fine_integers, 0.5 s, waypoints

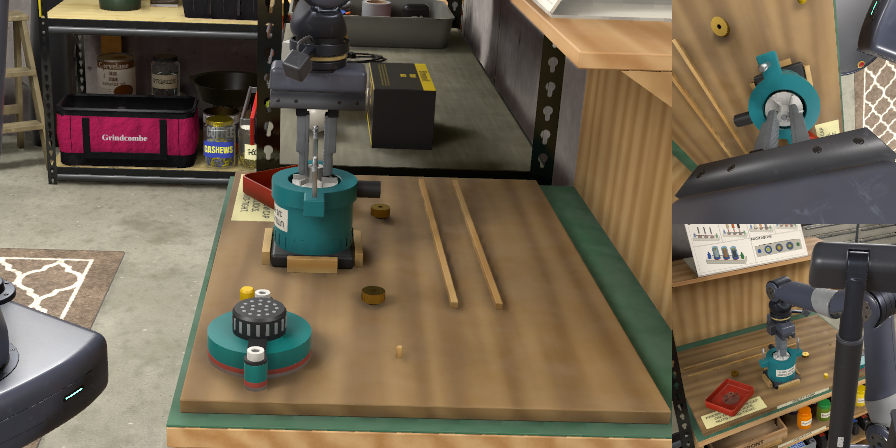R 354 328 132, 0 -1 -100, -84 -55 1, 18. Camera 1040 -715 525, -50 79 -35, 84 54 3
35445,32849,13231,27587,-14865,60,1772

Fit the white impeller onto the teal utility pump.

35435,32805,11903,27563,-14853,63,771
